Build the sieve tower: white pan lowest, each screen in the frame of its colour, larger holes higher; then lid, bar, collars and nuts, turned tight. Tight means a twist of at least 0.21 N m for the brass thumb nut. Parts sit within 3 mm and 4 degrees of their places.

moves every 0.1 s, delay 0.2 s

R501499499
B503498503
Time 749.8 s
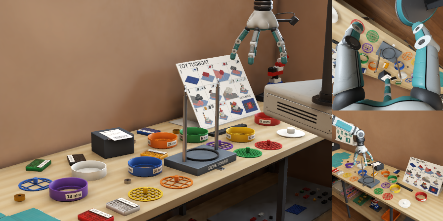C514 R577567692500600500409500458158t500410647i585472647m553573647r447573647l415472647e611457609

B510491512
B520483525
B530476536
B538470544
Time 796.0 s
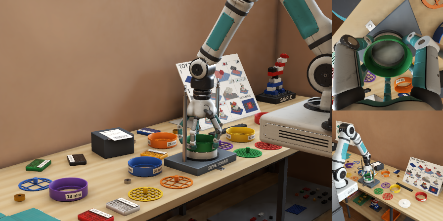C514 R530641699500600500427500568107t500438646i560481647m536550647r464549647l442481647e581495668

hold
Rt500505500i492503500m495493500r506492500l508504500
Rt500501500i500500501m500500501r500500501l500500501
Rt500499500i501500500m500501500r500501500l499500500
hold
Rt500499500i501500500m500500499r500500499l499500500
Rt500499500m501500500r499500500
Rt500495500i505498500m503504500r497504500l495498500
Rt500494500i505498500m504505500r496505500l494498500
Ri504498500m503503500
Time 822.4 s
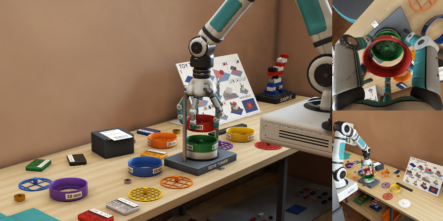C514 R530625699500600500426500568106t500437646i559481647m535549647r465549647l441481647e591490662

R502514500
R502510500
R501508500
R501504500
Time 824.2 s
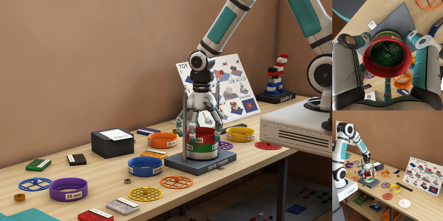C514 R530634699500600500426500568122t500431646i566479647m541556647r460556647l434479647e585493666

R501496500
R501491500
R501485500
R501480500
R501479500
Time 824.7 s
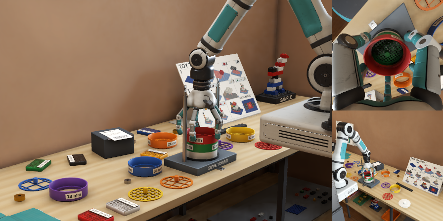C514 R530631699500600500426500568122t500431646i566479647m541556647r460556647l434479647e587491664

R501482500
R501487500
hold
hold
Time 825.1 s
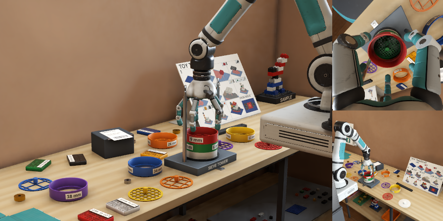C514 R530624699500600500426500568123t500431646i566479647m541556647r460556647l434479647e591489662

hold
hold
hold
R502489500t500505501i498500500m498498500r501498500l503501500
R502477500t500509501i494502500m496495500r503495500l506502500
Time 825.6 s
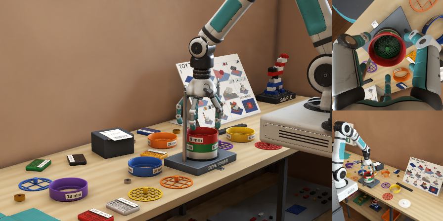C514 R530623699500600500426500568123t500431646i566479647m541556647r460556647l434479647e592489662

R502464500t500511500i491503500m494492500r505493500l509503500
R501454500t500508500i490503500m494491500r506491500l510503500
R501449500i489503500m493491500r506491500l511504500
R501448500500500500500t500503500i489503500m493491500r506491500l511504500
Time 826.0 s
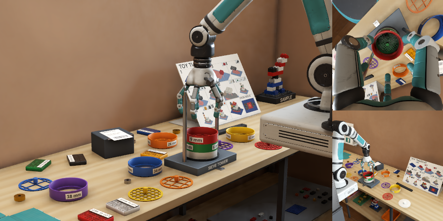C514 R530608699500600500426500568104t500442647i558481647m536549647r464550647l442481647e601485656

R501447501t500504500i489504500m493490500r507491500l511504500
R503447501t500506500i489504500m493490500r507491500l511503500
R510450506t500509500i489504500m493490500r507490500l511503500
R520457513t500510500i489504500m493490500r507490500l512504500
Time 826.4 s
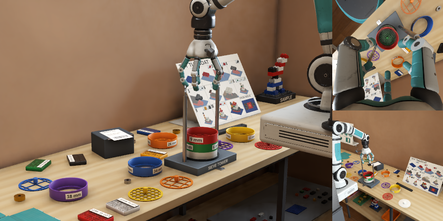C514 R530585699500600500426500568083t500446647i545485647m528538647r472539647l455486647e611483650

R531475522t500511500i494502500m497496500r503495500l505502500
R539494528t500511500i494502500m497496500r503495500l505502500
R542509529t500503499i496501499m498497499r503496499l504501499
R541518528t500505498i490503497m494491497r507491497l510503497
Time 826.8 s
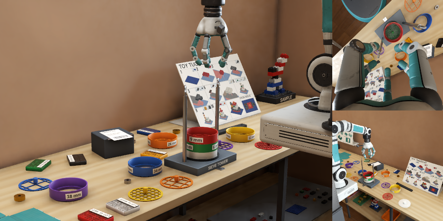C514 R542573708500600500427500568061t500459647i536489647m522531647r478531647l464489647e619482646

R539524527t500503500i499500500m499499500r501499500l501500500
R538527527t500504499i497501499m498498499r502498499l503501499
R537529526t500507499i493502498m496495498r504495498l507502498
R537531525t500501501i503499501m502502501r498502501l497499501
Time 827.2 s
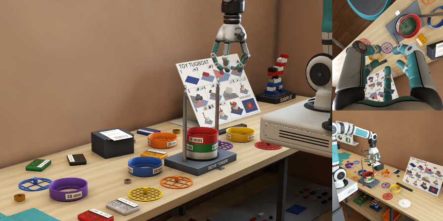C514 R560583720499600500426500568051t500464646i531490646m519526646r481526646l469490646e619482647

R536532525t500499501
R535532525l494498502
R535532524t500499500
R535532524i501500500
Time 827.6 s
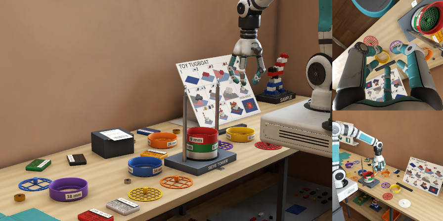C514 R573595730500600499426500568051t500465647i532490647m520527646r480527647l468490646e617483651

R535532524r500501500
R534533523
R529538520
R523543517
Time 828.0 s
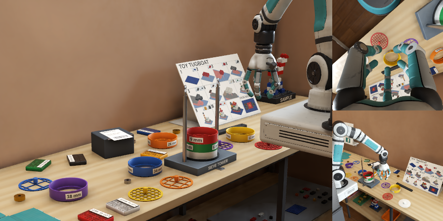C514 R591612742500600499426500568054t500465647i533489647m521528647r480528647l467489647e614485666

R515545511
R507543505
R502534501
R501523500
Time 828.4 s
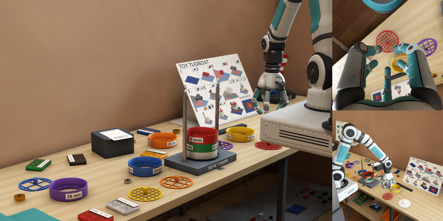C514 R598631747500600499426500568054t500465647i533489647m521528647r480528647l467489647e612491683

R501511499
R500503499
hold
hold
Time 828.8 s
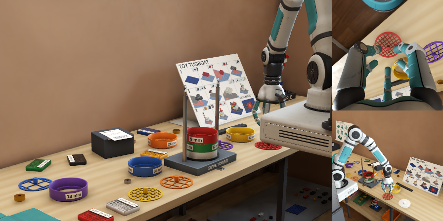C514 R598638747500600500426500568054t500465647i533489647m521528647r480528647l467489647e611494688

R501499499
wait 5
R500500499
hold
hold
hold
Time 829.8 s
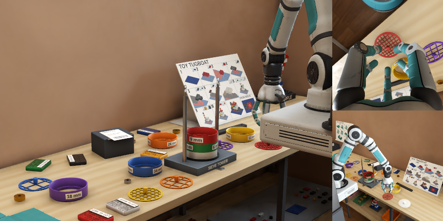C514 R598638747500600500426500568054t500465647i533489647m521528647r480528647l467489647e611494688

R500507500t500503500i496501500m498497500r502496500l504501500
R499517500t500505500i495502500m497496500r503495500l505502500
R499523500t500505500m497496500r503495500l505502500
R500525500t500505500i495502500m497496500r504495500l505502500
R500524499t500505500i495501500m497496500r504495500l505502500
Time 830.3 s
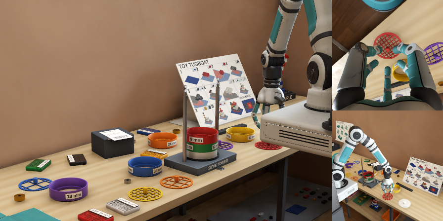C514 R597643747500600500427500568047t500468647i530490647m519525647r482525647l470490647e610497693

R501520499t500505500i495501500m497496500r504495500l505502500
R501514499t500505500i495501500m497496500r504495500l505502500
R501510499t500505500i495502500m497496500r504495500l506502500
R500505500t500505500i495502500m497496500r504495499l506501500
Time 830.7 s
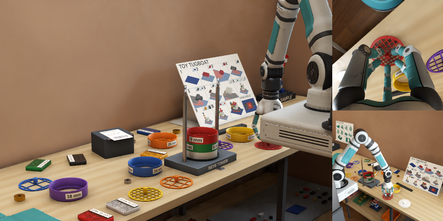C514 R597654747500600500426500568034t500475647i525492647m516521647r486520647l476492647e608502699

Rt500505500i494502500m496496500r504495499l506502500
Rt500505500i494502500m496495500r504495500l506502500
Rt500505500i494502500m496495500r503496500l506502500
Rt500505500i494502500m497495500r503495500l506502500
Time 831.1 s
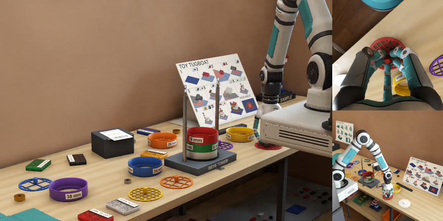C514 R597656747500600500426500568022t500481647i519494647m512517647r490514647l482494647e608503700

Rt500505500i494502499m496495499r503496499l506502499
Rt500505500i494502499m496495499
Rt500502498i495501497m498496497r503496497l505502497
Rt500506495i489503493m495492494r506490493l511503493
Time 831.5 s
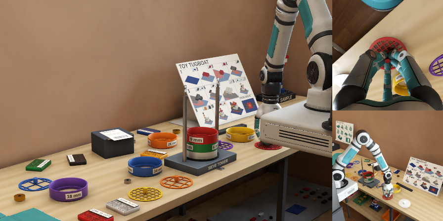C514 R597656747500600500426500568011t500486647i514496648m508511647r493511647l487496648e608503700

R501500499t500510493i484505489m492488490r510486489l516505489
Rt500507496i488504493m494492494r507490493l512504493
Rm494493495r506491494
R500496499l511504494
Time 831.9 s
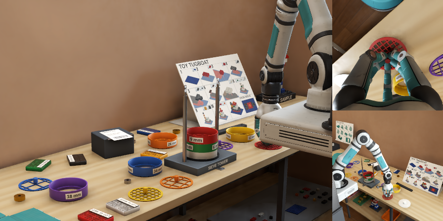C514 R597656747500600500426500568008t500487646i513496647m507510646r494509646l489496647e608503700

R500492499
R500483499
R500472499
R498461498
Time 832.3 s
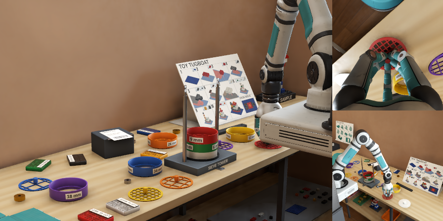C514 R597654747500600500426500568009t500486646i513496647m507510646r493509646l489496647e608502699

R494453494
R487450489
R481452486t500508496i486504492m493491495r507489493l514504492
R477455483t500509495i484504490m492490493r508488491l515505490
